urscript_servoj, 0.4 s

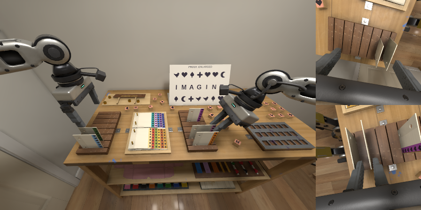R joints 95 74 -97 118 -72 71 -49, 374 -235 103, 0 40 -91, 100 -1 0, 20. L joints 110 56 -103 109 102 -90 -39, 416 243 158, 0 0 -100, -100 1 0, 110. Torso joints 409. Base. Head -2 40. Camera 125 -3 431, 76 -3 -65, -3 -100 0
servoj([1.6544, 1.2918, -1.6951, 2.0547, -1.2598, 1.2375, -0.8612]) # right
rq_move(209) # right
servoj([1.9214, 0.9744, -1.7912, 1.9009, 1.7798, -1.5767, -0.6755]) # left
rq_move(0) # left
set_torso([0.409])
set_base([0.000, 0.000, 0.0000])
set_head([-0.0345, 0.7056])

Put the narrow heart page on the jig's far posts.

rq_move(255) # right
set_base([0.000, 0.000, 0.0002])
